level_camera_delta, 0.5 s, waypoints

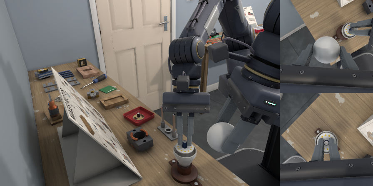R 89 335 408, -8 91 -40, -98 0 19, 11. L 145 250 314, -35 94 4, 12 0 99, 58. Camera 449, -3 43 90, 100 7 0

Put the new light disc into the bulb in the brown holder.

R501523503500500500497 L500500501500500500494
